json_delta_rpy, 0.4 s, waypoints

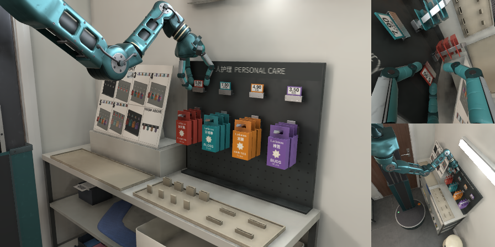R 124 588 339, 1 27 -96, -89 -43 -13, 53, tips 0 -36 153, 28 16 152, -31 18 153. Base. Camera 755 -255 427, -61 76 -21, 78 62 0

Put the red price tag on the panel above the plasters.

{"arm": {"position": {"x": -1.5, "y": -19.4, "z": 7.4}, "thumb": {"thumb_x": 0.0, "thumb_y": 1.0, "thumb_z": 0.0}, "index": {"index_x": 2.0, "index_y": 1.3, "index_z": 0.3}, "middle": {"middle_x": 0.8, "middle_y": 0.1, "middle_z": 0.0}}}
